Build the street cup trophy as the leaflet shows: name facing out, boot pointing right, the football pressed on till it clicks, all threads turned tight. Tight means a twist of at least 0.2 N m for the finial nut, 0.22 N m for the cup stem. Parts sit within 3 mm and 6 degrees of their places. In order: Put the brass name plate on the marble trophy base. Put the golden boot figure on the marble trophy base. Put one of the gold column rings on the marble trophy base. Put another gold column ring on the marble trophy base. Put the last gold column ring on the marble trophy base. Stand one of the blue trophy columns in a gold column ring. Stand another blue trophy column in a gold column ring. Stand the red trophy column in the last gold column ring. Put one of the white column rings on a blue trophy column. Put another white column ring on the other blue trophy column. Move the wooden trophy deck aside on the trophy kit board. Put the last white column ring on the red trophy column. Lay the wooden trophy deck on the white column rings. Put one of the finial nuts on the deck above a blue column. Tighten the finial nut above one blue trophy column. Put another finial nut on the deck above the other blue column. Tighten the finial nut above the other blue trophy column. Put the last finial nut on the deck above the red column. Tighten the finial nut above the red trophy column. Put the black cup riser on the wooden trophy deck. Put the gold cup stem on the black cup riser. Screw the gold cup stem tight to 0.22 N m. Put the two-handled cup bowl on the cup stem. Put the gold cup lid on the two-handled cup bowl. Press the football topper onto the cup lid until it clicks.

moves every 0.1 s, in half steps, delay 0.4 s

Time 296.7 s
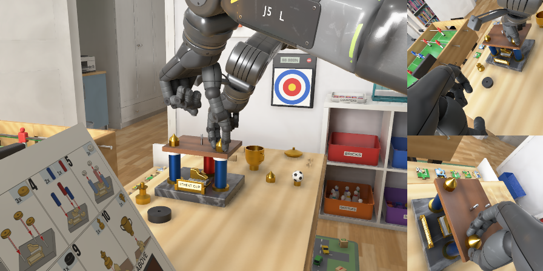C515 R510561462499600500469500595015t508532623i524559624m507564625r491540558l479540552e559492502 L501532395512599508553500415027t516483607i516424608m506456574r490460566l479461560e558507317

Rt499500500i500501500m500501500l500499501
R505496503t499499500m500501500r500499501
Rt499499500i500502500m500502500
Rt499499499i499501499m500503500
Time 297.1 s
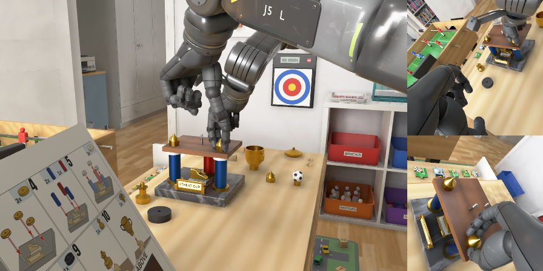C515 R511561462500600499469501595016t509531623i525560624m507565625r490541557l479541551e559492503 L501532395512599508553500415027t516483607i516424608m506456574r490460566l479461560e558507317

Rt501494500i499505500m500506500r500500501l501500501
Rt504491500i499509500m500506500r500500503l501499502
Rt506493501i499509501m500504500r500499504l500499505
Rt505497501i500505501
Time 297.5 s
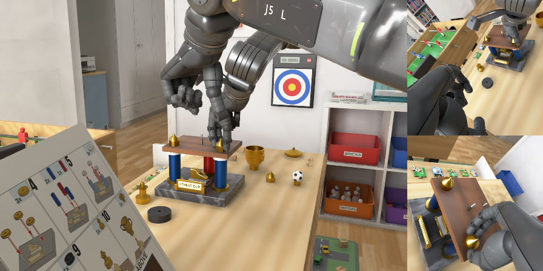C515 R511561463500600499470501595021t508529624i525563625m507567625r491540558l478540552e559492503 L501532395512599508553500415027t516483607i516424608m506456574r490460566l479461560e558507317

Rr499501504l500500503
Rr499501504l501500502
hold
R502496498t501500500r500500502l500500502
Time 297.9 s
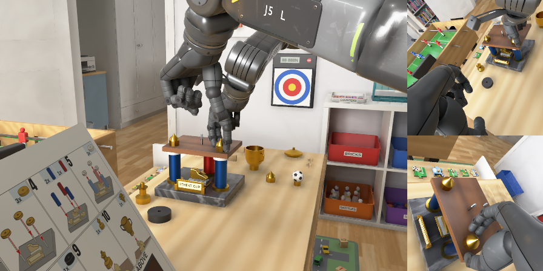C515 R511561463500600499470501595036t514521624i524572625m507572625r491539562l478539557e559492503 L501532395512599508553500415027t516483607i516424608m506456574r490460566l479461560e558507317

R502492498
R502472500
R502456500
R505452503500494500500
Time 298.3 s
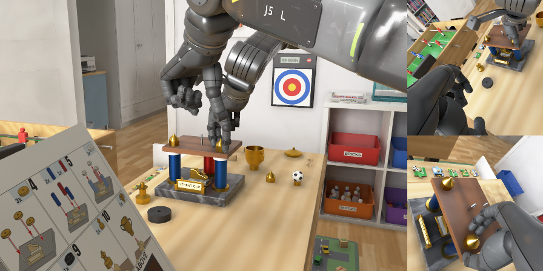C515 R511561462500600499470501595036t514521625i524572625m507572625r490540566l479539559e559492503 L501532395512599508553500415027t516483607i516424608m506456574r490460566l479461560e558507317

R511460506500486500500
R518474512500476500500e525482526
R523482515500468502500
R527492516500462502500
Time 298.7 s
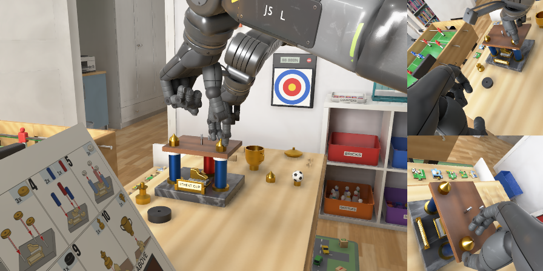C515 R512554463501600499468501595036t515521625i524572625m507572625r490540566l478539560e561490503 L501532395512599508553500415027t516483607i516424608m506456574r490460566l479461560e558507317

R527496516500460500500
R527498518500460500500
R527500518500460500500
R527502518500460500500
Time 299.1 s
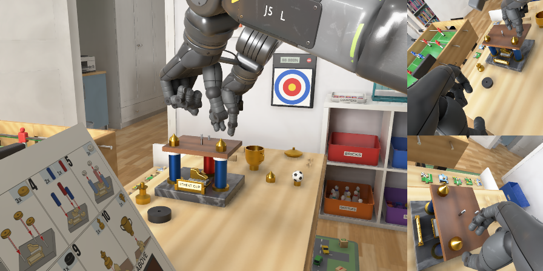C515 R516551466500600499448501585036t515521625i524572625m507572625r490540566l478539560e567487510 L501532395512599508553500415027t516483607i516424608m506456574r490460566l479461560e558507317

R527504516500460500500
R527506516500460500500
R527506516500460500500e551518546
R527508518500460500500
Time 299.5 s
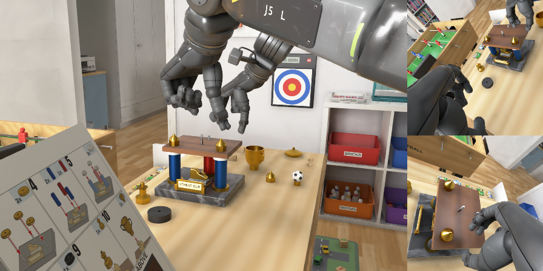C515 R520552469500600499427501568036t515521625i524572625m507572625r490540566l478539560e575490520 L501532395512599508553500415027t516483607i516424608m506456574r490460566l479461560e558507317

R527508518500460502500
R527510518500460502500
R527512516500460500500
R527512516500462500500
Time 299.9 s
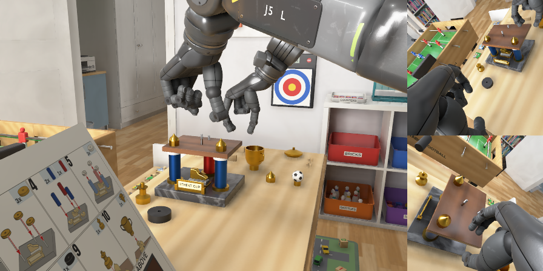C515 R525553473500600499411501546036t515521625i524572625m507572625r490540566l478539560e585494530 L501532395512599508553500415027t516483607i516424608m506456574r490460566l479461560e558507317

R527514516500462500500
R527514516500460500500
R527516516500460500500
R527518518500460502500
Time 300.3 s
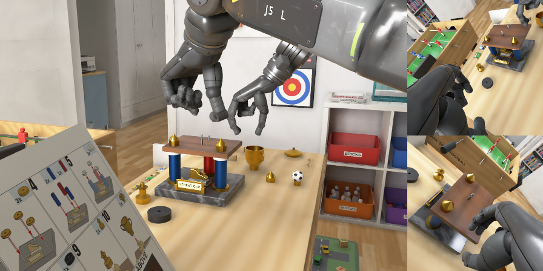C515 R530556476500600499403500524036t515521625i524572625m507572625r490540566l478539560e596502538 L501532395512599508553500415027t516483607i516424608m506456574r490460566l479461560e558507317

R527520518500460502500
R527522516500460500500
R527524516500460500500
R527528516500460500500
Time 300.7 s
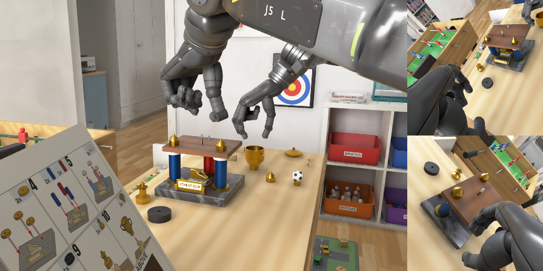C515 R534559480500600499400500498036t515521625i524572625m507572625r490540566l478539560e609510543 L501532395512599508553500415027t516483607i516424608m506456574r490460566l479461560e558507317

R527532516500460500500
R527536516500460500500
R527542516500460500500
R525552516500462500500
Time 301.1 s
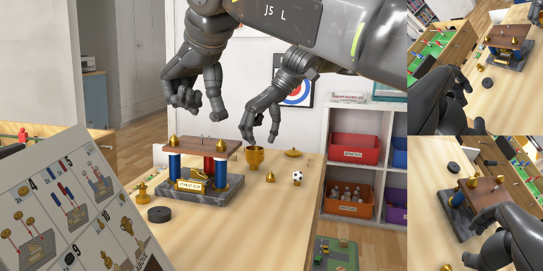C515 R539564483500600499404500471036t515521625i524572625m507572625r490540566l478539560e620518545 L501532395512599508553500415027t516483607i516424608m506456574r490460566l479461560e558507317

R523562515500464500500
R518562510502474500500
R513554505502484500500
R506532501
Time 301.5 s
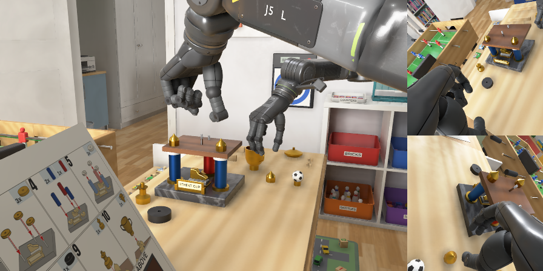C515 R545575487501600499417500445036t515521625i524572625m507572625r490540566l478539560e628522545 L501532395512599508553500415027t516483607i516424608m506456574r490460566l479461560e558507317

R502512498
hold
hold
hold
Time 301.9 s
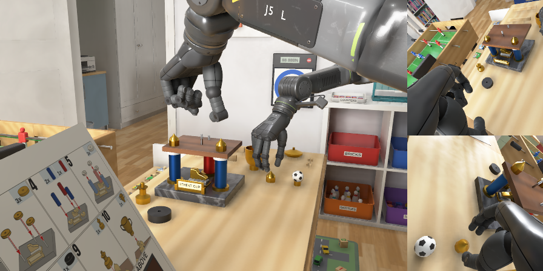C515 R547584488501600500423500436036t515521625i524572625m507572625r490540566l478539560e629522545 L501532395512599508553500415027t516483607i516424608m506456574r490460566l479461560e558507317

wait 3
R500514498500500502500
R500532498
R502536498
R502524498
R502512498
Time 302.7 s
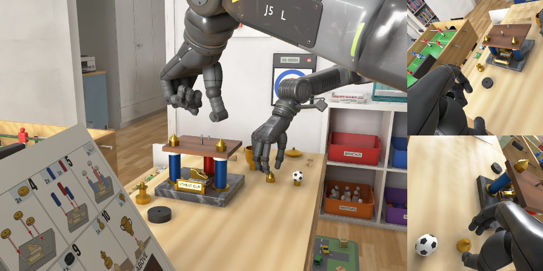C515 R546585488500600500423500437036t515521625i524572625m507572625r490540566l478539560e629522545 L501532395512599508553500415027t516483607i516424608m506456574r490460566l479461560e558507317

hold
hold
hold
Rt500506500i500494500m500495500
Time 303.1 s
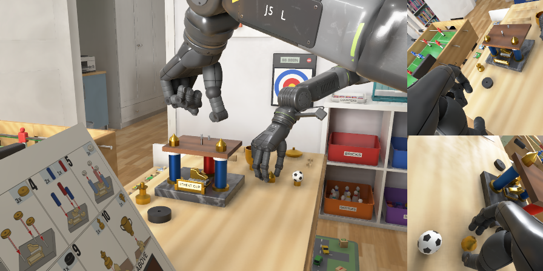C515 R547590488500600499423500436036t515521625i524572625m507572625r490540566l478539560e627521545 L501532395512599508553500415027t516483607i516424608m506456574r490460566l479461560e558507317

hold
Ri500494500
Rt500505500i499494500m500495500
Rt500505500i500494500m500495500
Rt500505500i500494500
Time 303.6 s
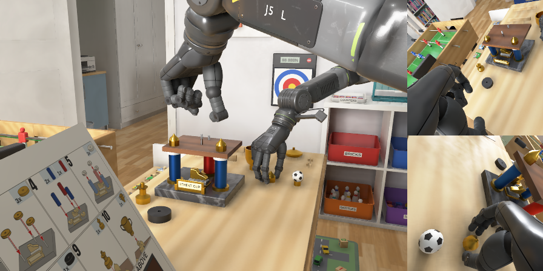C515 R546591488500600499423499436028t515525625i524568626m507569625r490540566l478539560e627521545 L501532395512599508553500415027t516483607i516424608m506456574r490460566l479461560e558507317

Rt500501500i500498500m499500500
Rt501509497i499496498m499497498r500500499l501500499
Rt502517494i498493497m499493497r500500497l501500497
Rt502522492i498489496m500490496
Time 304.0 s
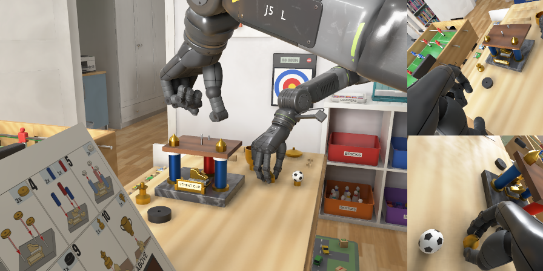C515 R546591488500600499423499437020t515528625i524562626m507564625r490540566l478539560e627521545 L501532395512599508553500415027t516483607i516424608m506456574r490460566l479461560e558507317

R502494498r500500497
R502490498t501519494m500490496r500500497l501501497
R500474498
R500454498r500500497
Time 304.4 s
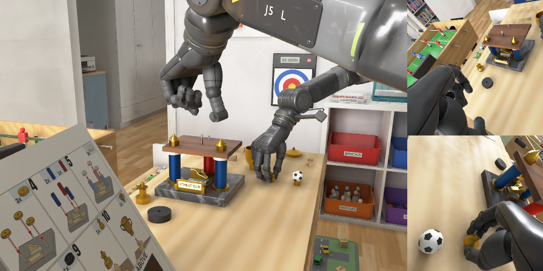C515 R546591488500600499423499437017t515531624i524562625m506564625r490540564l479539557e627521545 L501532395512599508553500415027t516483607i516424608m506456574r490460566l479461560e558507317

R494426499r500501497l500500498
R486402499500502500500
R470388497500504500500r500501497l500500498
R452390496502504500500
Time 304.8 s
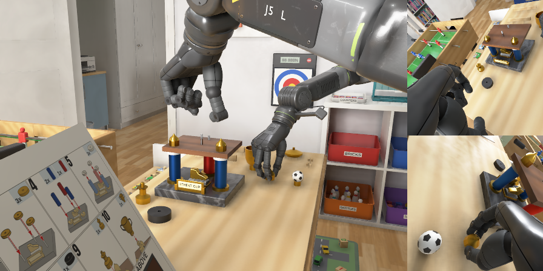C515 R546587488500600499423499437016t515531624i524561625m506564625r490540561l479540555e629521545 L501532395512599508553500415027t516483607i516424608m506456574r490460566l479461560e558507317

R431400495502506500500
R415414496500508500500r500501499l500501499
R400432497500508500500
R393450495500508500500
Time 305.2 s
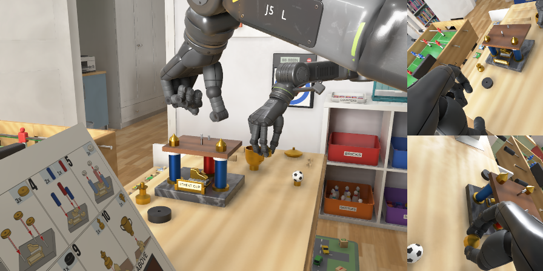C515 R539565488499600500421499438016t515531624i524561625m506564625r490541557l479540552e625519545 L501532395512599508553500415027t516483607i516424608m506456574r490460566l479461560e558507317

R391468494502510500500i498489496r499501499l500501499
R395482495502510500500
R415498498502508502500
R445514498
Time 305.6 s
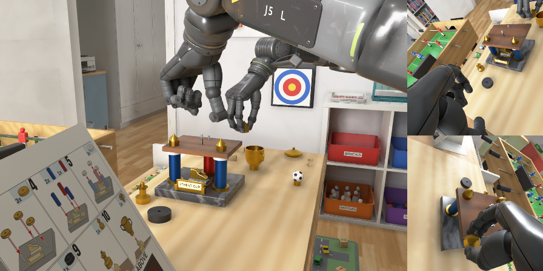C515 R522554488500600500419500442016t515531624i524561625m506564625r490542557l478541551e608511543 L501532395512599508553500415027t516483607i516424608m506456574r490460566l479461560e558507317

R476518499500502502500
hold
hold
hold
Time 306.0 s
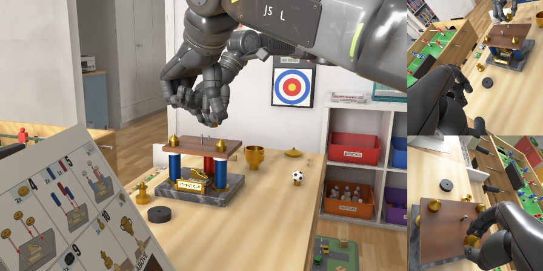C515 R505553487500600500416500446016t515531624i524561625m506564625r490542556l478542551e594507538 L501532395512599508553500415027t516483607i516424608m506456574r490460566l479461560e558507317

hold
R504508499
R508516500
R508516500502500500500
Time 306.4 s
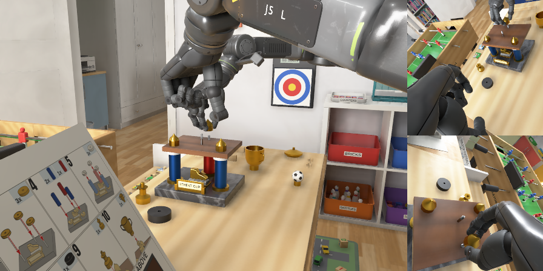C515 R504555487500600500416500446016t515531624i524561625m506564625r490542556l478542551e593508537 L501532395512599508553500415027t516483607i516424608m506456574r490460566l479461560e558507317

R504508499
R503504497
R500504498
R502504498
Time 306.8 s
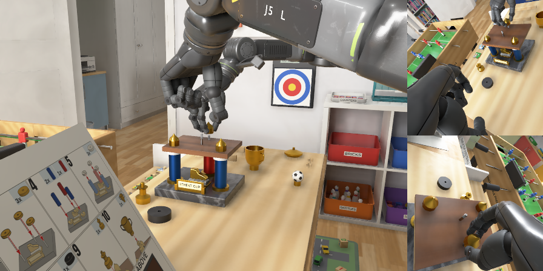C515 R505557487500600500416500446016t515531624i524561625m506564625r490542556l478542551e594509538 L501532395512599508553500415027t516483607i516424608m506456574r490460566l479461560e558507317

R502504498
R502502498
hold
hold
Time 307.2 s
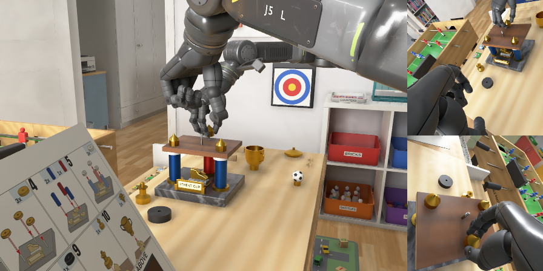C515 R505559487500600501416500446016t515531624i524561625m506564625r490542556l478542551e593509538 L501532395512599508553500415027t516483607i516424608m506456574r490460566l479461560e558507317

hold
R502500498
R502502498
R502504498
R502504498500506500500e500494500
R502502498500534500500t503519494i497489496r500501500e504490501
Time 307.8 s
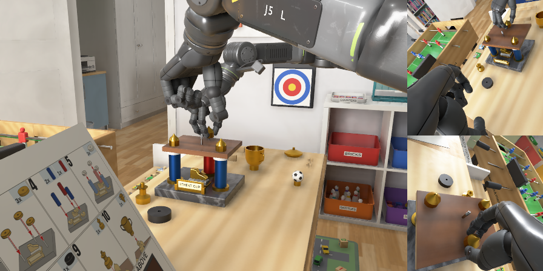C515 R505559487500600501416500446016t515531624i524561625m506564625r490542556l478542551e593509538 L501532395512599508553500415027t516483607i516424608m506456574r490460566l479461560e558507317

R502498498500564500500
R503500497500584500500
R502500498500592500500
R502498498500598500500
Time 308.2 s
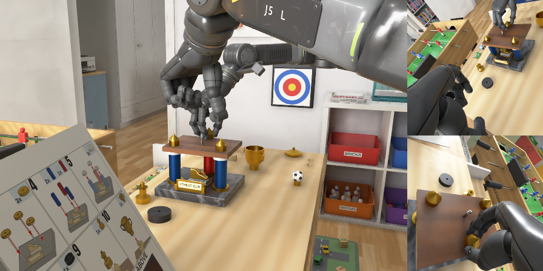C515 R505560487500600500414500449016t514531624i524561625m506564624r490542556l478542551e594508538 L501532395512599508553500415027t516483607i516424608m506456574r490460566l479461560e558507317

R500498498500604500500
R500498498500608500500
R500498498500610500500
R502498498500610500500e418478435
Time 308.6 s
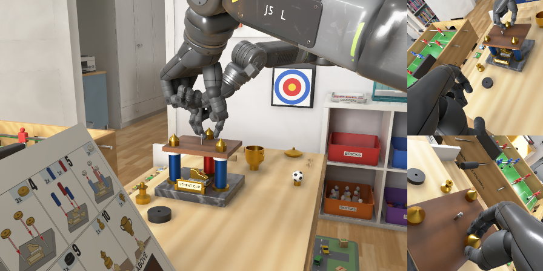C515 R505560487500600500401500510016t515531624i524561625m506564624r490543556l478542551e590506536 L501532395512599508553500415027t516483607i516424608m506456574r490460566l479461560e558507317

R502498498500610500500
R502498498500610500500e424488426
R502500498500610500500e431478421
R502498498500594500500e448474431
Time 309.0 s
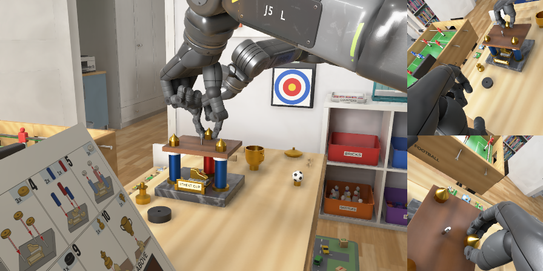C515 R504560487499600500425500567016t515531624i523561625m506563624r490543556l478542551e576503526 L501532395512599508553500415027t516483607i516424608m506456574r490460566l479461560e558507317

R502496498500556500500
R502498498500522500500
hold
hold
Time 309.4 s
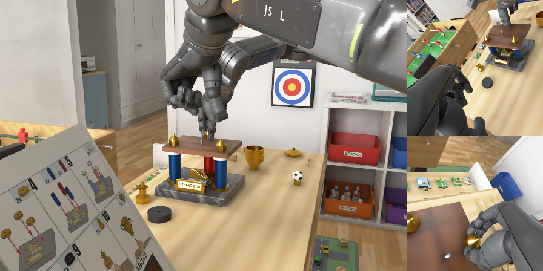C515 R504560487499600500496500600016t515531624i523561625m506563624r490543556l478542551e564499513 L501532395512599508553500415027t516483607i516424608m506456574r490460566l479461560e558507317

R502498498500496500500t502517495i498490497m500492497
R502498498500492500500t501507498i499496499m500497499
R502498498500492500500t500499500i500501500m500501500
R502498498500490500500t500499500i500501500
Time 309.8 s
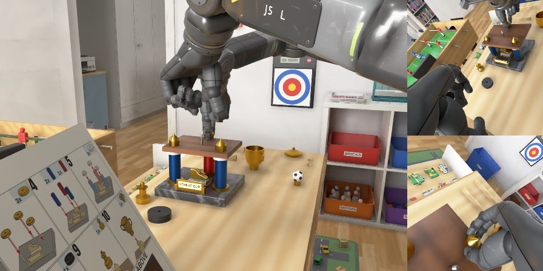C515 R504560487499600500506500600016t515531624i523561625m506563624r490543556l478542551e563499511 L501532395512599508553500415027t516483607i516424608m506456574r490460566l479461560e558507317

R504498499500480500500t500498500i500501500m500502500
R504498501500464500500t500498500i500502500m500502500
R503498503500434500500t500496500i500503500m500503500e536494541
R502498500500408500500t500497500
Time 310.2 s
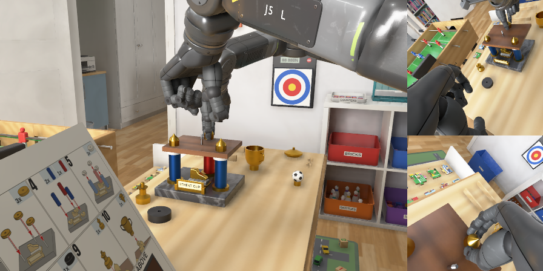C515 R504560487500600501501499600020t515529624i524563625m506565625r490543556l478542551e563499512 L501532395512599508553500415027t516483607i516424608m506456574r490460566l479461560e558507317

R502496500500392500500m500500499
R502496498500388500500i500502500m500499500r500499501l500499501e572516571
R500496498500388500500m500500501r500500503
R500498498500388500500i500502500r500499505l500499504e575524559
